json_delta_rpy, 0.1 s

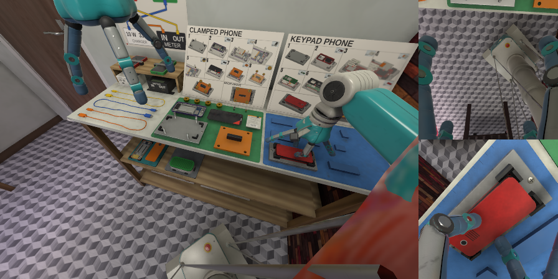R 221 -424 46, 0 0 -100, 68 -74 0, 25, tips 0 -19 123, 96 0 109, 0 19 123, -97 0 108. L 416 -47 302, 0 0 -100, 0 -100 0, 126, tips 0 73 123, 73 0 123, 0 -73 123, -73 0 123. Base. Camera 142 -40 417, 55 -33 -77, -52 -85 0

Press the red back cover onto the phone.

{"right": {"position": {"x": -1.8, "y": 2.1, "z": 12.6}, "grip": 0.46, "thumb": {"thumb_x": 0.0, "thumb_y": -7.7, "thumb_z": 0.2}, "middle": {"middle_x": 0.0, "middle_y": 7.6, "middle_z": -0.1}}}
